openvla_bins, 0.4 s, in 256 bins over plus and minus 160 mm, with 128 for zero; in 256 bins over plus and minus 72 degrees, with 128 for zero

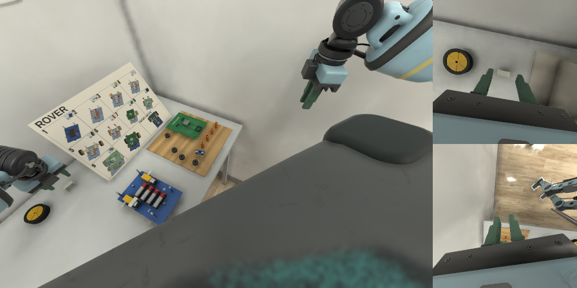R 260 -123 468, 0 59 81, -10 81 -59, 19. L -571 132 586, -27 43 86, 50 -71 50, 49. Base. Camera 1373, 0 -59 -81

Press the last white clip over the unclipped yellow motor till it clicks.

128 128 128 128 128 128 43 128 142 148 128 128 128 114 128 128 128
